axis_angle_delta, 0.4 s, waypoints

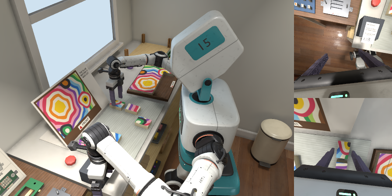R 502 -320 921, 0 0 -100, -34 -94 0, 72. L 419 340 1052, 0 0 -100, 0 -100 0, 128. Base. Camera 244 796 1805, 5 -79 -61, -100 -7 1

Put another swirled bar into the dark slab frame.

right position: -0.1 -0.1 -3.2; rotation: 0.25 -0.88 0.41 0.1
left position: 0.0 0.0 0.0
base: 0.0 0.0 0.0
